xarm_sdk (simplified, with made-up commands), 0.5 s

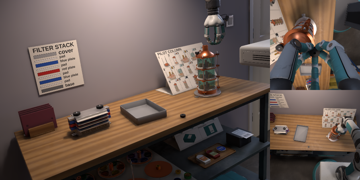R 487 3 314, -3 0 -100, -52 86 1, 20, tips 0 -18 145, 16 -6 145, 10 14 145, -11 15 145, -17 -6 145. Base. Camera -537 1117 515, 84 -47 -28, -51 -85 -12
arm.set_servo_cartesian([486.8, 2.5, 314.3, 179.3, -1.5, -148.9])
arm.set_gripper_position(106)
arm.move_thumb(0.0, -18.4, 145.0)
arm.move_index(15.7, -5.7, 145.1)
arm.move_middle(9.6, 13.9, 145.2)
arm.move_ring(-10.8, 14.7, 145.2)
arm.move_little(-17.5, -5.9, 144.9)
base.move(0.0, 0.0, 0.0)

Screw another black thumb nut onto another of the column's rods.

arm.set_servo_cartesian([512.7, -41.1, 291.9, 179.8, -1.9, -137.8])
arm.set_gripper_position(28)
arm.move_thumb(0.0, -1.6, 135.0)
arm.move_index(-6.4, 4.2, 129.1)
arm.move_middle(-2.7, -6.9, 130.2)
arm.move_ring(1.7, -7.0, 130.0)
arm.move_little(6.4, 1.4, 129.0)
